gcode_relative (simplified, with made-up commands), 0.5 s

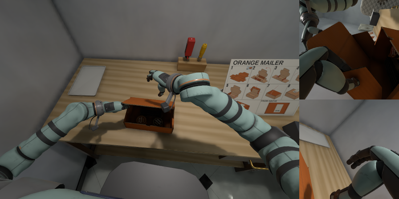R 442 48 257, 26 24 -94, 68 64 35, 62, tips 13 2 105, 18 76 105, 3 76 105. L 407 166 139, 59 -41 -69, -4 84 -53, 0, tips 12 -29 104, 16 -39 104, 5 -42 103. Base. Head 9 50. Camera 116 13 639, 56 10 -82, 15 -99 -1

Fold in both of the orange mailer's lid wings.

T1 G91 G1 X-20.4 Y33.7 Z-12.0 A-0.4 B0.7 C-3.0 S62.3
T2 G91 G1 X-0.2 Y0.2 Z0.0
T2 M100 (middle) 0.1 1.3 -0.5
